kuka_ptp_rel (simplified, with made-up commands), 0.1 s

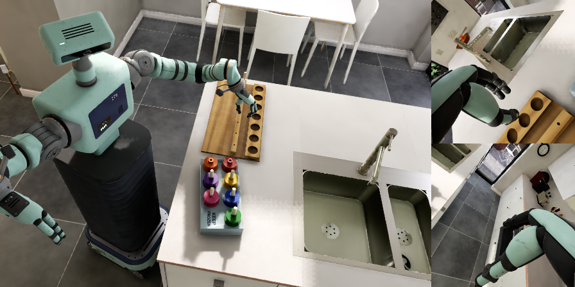R joints -18 106 70 93 148 -127 60, 313 -466 503, 0 0 -100, 100 0 0, 81, tips 13 -10 103, 18 89 104, 3 90 105. L joints 38 53 -4 116 94 -131 85, 476 321 246, 0 -1 -100, -99 -12 0, 27, tips 12 -20 104, 20 -59 105, 5 -59 105. Torso joints 357. Base. Camera 728 -578 1160, -24 59 -77, 89 46 8

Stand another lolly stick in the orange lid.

R: PTP_REL {A1 -0.05, A2 -0.14, A3 -0.10, A4 0.20, A5 -0.16, A6 0.20, A7 -0.09}
L: PTP_REL {A1 -3.60, A2 1.03, A3 4.12, A4 0.23, A5 0.00, A6 0.83, A7 -1.76}
L: GRIP(27.2)
SET_torso({t1 1.1})
